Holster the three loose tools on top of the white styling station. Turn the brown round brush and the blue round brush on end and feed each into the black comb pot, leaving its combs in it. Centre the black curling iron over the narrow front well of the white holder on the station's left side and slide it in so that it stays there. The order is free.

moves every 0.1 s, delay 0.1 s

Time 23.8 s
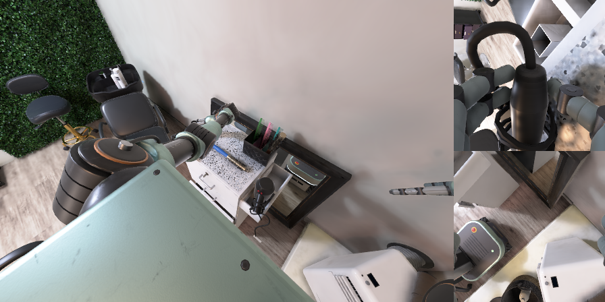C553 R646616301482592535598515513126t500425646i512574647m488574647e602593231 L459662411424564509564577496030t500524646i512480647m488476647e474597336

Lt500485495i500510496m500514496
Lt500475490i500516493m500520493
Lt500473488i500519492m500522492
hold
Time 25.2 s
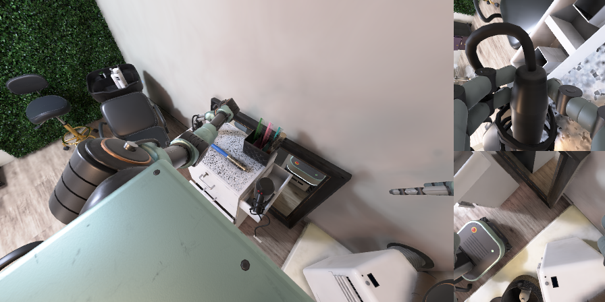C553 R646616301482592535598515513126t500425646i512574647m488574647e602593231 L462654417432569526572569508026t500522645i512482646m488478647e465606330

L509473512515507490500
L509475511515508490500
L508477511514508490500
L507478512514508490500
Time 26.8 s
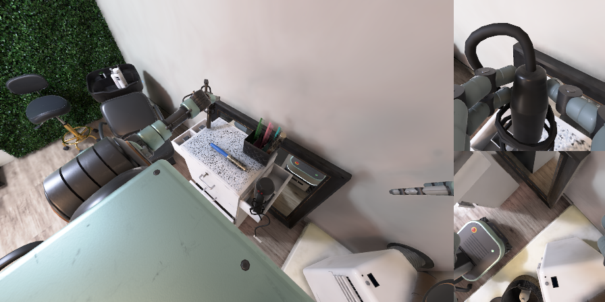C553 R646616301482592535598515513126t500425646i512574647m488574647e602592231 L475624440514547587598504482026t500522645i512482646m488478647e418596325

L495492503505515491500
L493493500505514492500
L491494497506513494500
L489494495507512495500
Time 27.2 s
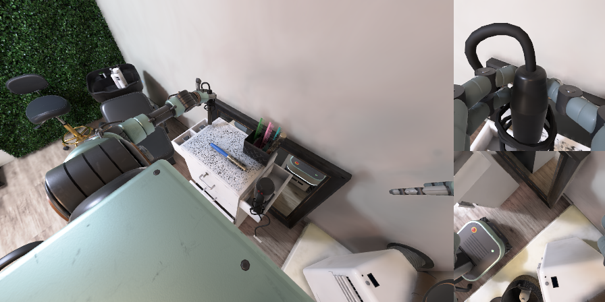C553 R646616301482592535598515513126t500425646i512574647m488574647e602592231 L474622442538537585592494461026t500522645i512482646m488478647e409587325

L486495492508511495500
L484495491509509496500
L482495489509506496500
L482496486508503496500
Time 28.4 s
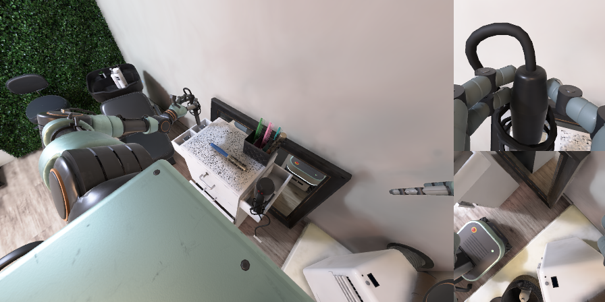C553 R646616301482592535598515513126t500425646i512574647m488574647e602592231 L450623428544505590590498456026t500522645i512482646m488478647e396570320

L482503483502489500500
L483503484501488500500
L484503485500488500500
L486502485500489500500
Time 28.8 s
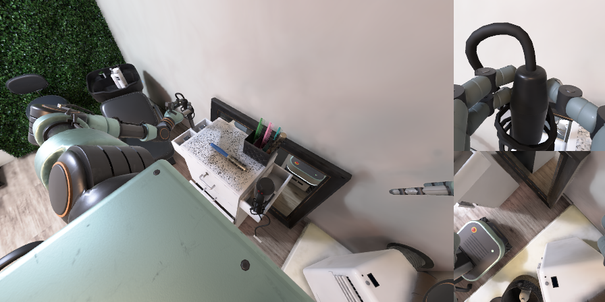C553 R646616301482592535598515513126t500425646i512574647m488574647e602592231 L442626422528503596596499472026t500522645i512482646m488478647e394566321

L487501486500489501500
L488501488499490501500
L490501489499492500500
L493499492499494500500
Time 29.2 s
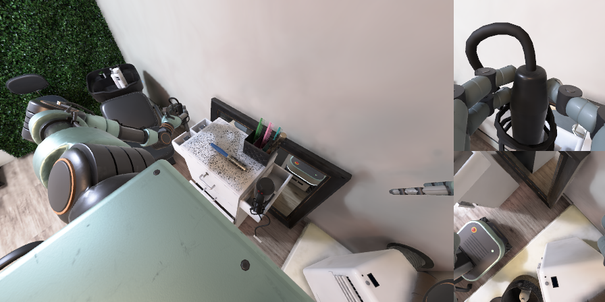C553 R646616301482592535598515513126t500425646i512574647m488574647e602592231 L436628417513504599599500487026t500522645i512482646m488478647e394564321

L496498494500496500500
L498498496500498500500
L499498497
hold
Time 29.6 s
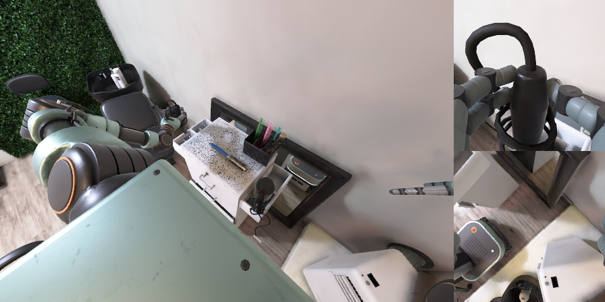C553 R646616301482592535598515513126t500425646i512574647m488574647e602592231 L434628416507505600600499493026t500522645i512482646m488478647e394563322

hold
hold
hold
hold
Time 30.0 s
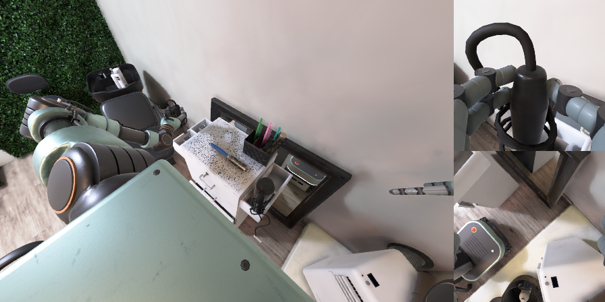C553 R646616301482592535598515513126t500425646i512574647m488574647e602592231 L434628416507505600600499493026t500522645i512482646m488478647e395563322

L501497498
hold
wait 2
L499500497
L499504497
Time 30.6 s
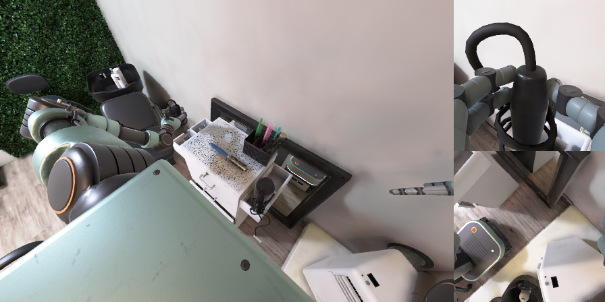C553 R646616301482592535598515513126t500425646i512574647m488574647e602592231 L435628416508505600600499493026t500522645i512482646m488478647e394565321

L499508497
L499511496
L499515496
L499516496
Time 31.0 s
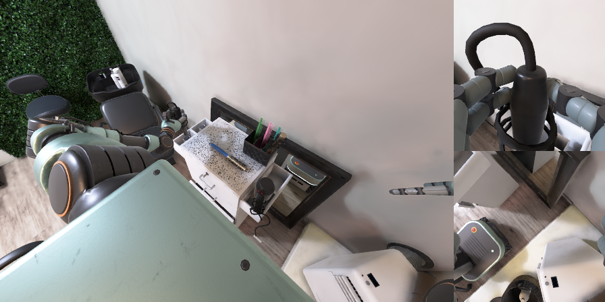C553 R646616301482592535598515513126t500425646i512574647m488574647e603592231 L434633415507505600600499493026t500522645i512482646m488478647e393577311

L500514497
L500510498
L500507498
L500506498
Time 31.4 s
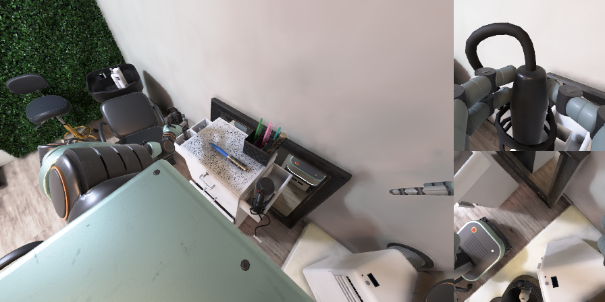C553 R647616301482592535598515513126t500425646i512574647m488574647e602592231 L434640415507505600600499493026t500522645i512482646m488478647e394586306

L500504498
L500503498
L500501498
hold
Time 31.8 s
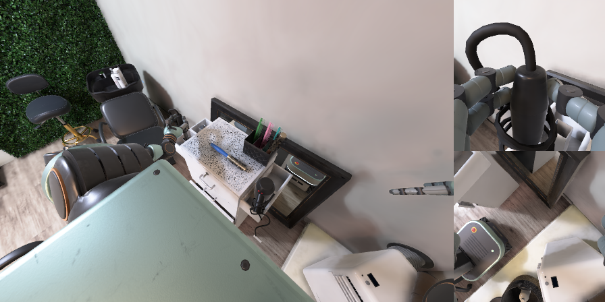C553 R646616301482592535598515513126t500425646i512574647m488574647e602592231 L434643415507505600600499493026t500522645i512482646m488478647e396589304

hold
hold
L500501499
L501505499
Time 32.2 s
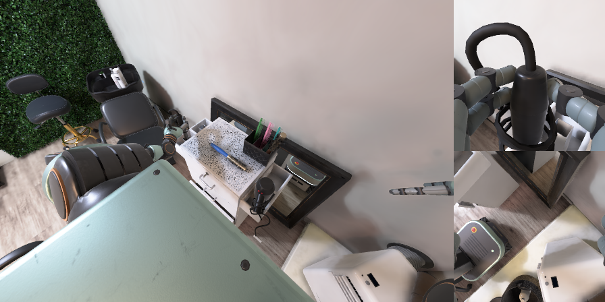C553 R646616301482592535598515513126t500425646i512574647m488574647e602592231 L434643415507505600600499493026t500522645i512482646m488478647e396590304

L501509500499500501500
L500513501
L501517501499500500500
L501520500499500500500
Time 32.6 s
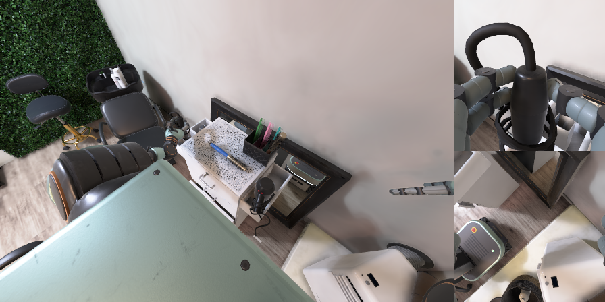C553 R646616301482592535598515513126t500425646i512574647m488574647e602592231 L435650416507507600600500493026t500522645i512482646m488478647e400597302

L501519500499500501500
L500518499
L500513499
L500510498
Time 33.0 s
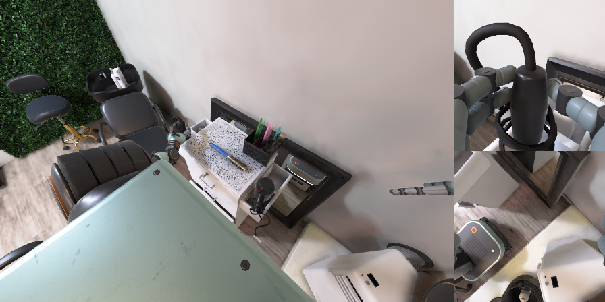C553 R646616301482592535598515513126t500425646i512574647m488574647e602592231 L435658416507508599600501493026t500522645i512482646m488478647e406604300

L500506498
L500504498
L500501498
hold
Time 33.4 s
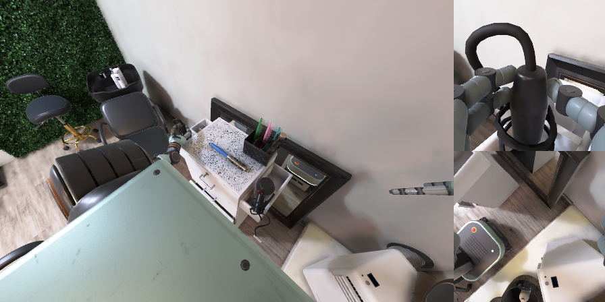C553 R646616301482592535598515513126t500425646i512574647m488574647e602592231 L435661416507508599600501493026t500522645i512482646m488478647e409606299

hold
L500498499
hold
Lt500487496i500510497m500511497
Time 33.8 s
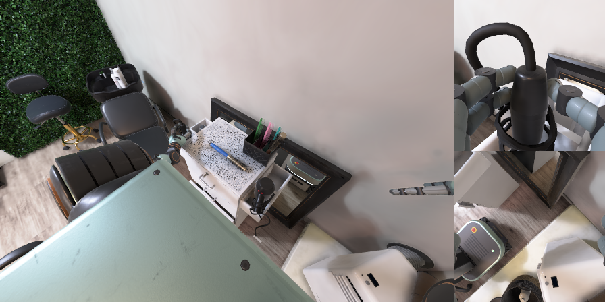C553 R646616301482592535598515513126t500425646i512574647m488574647e602592231 L435661416507508599600501493026t500522645i512482646m488478647e409606300

Lt500500499i500501500m500501500
L500498498t500501500i500499500m500499500
Lt500502500i500497500m500497500
Lt500502500i500496500m500496500
Lt500507500i500490500m500493500
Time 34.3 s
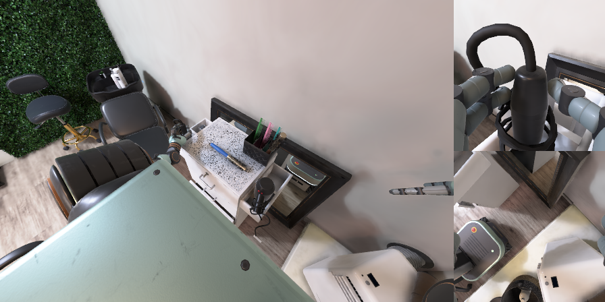C553 R646616301482592535598515513126t500425646i512574647m488574647e602592231 L435661416507508599600501493032t500526645i512478647m488475647e409607300

Lt500508500i500489500m500493500
hold
hold
hold
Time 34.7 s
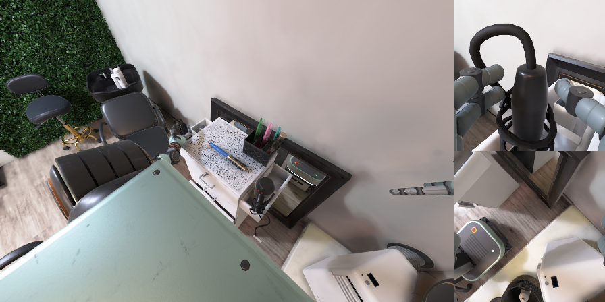C553 R646616301482592535598515513126t500425646i512574647m488574647e602592232 L435661416507508599600501493048t500533645i512468647m488468647e409606300

hold
hold
hold
hold
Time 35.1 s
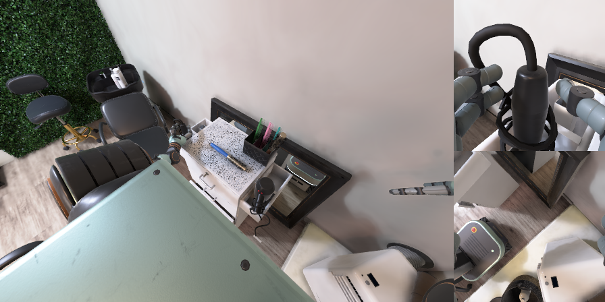C553 R646616301482592535598515513126t500425646i512574647m488574647e602592232 L435661416507508599600501493049t500533645i512467647m488468647e409607300

L499500499
hold
hold
hold
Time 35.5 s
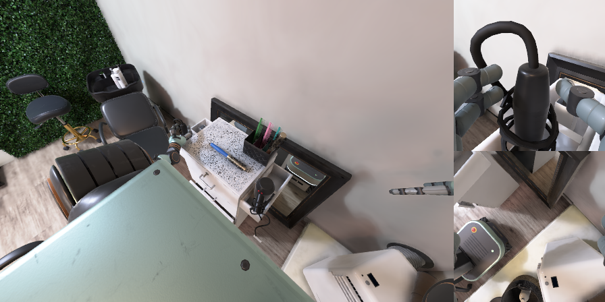C553 R646616301482592535598515513126t500425646i512574647m488574647e602592232 L434661417507508599600501493049t500533645i512467647m488468647e409607300

L500498499
hold
hold
hold
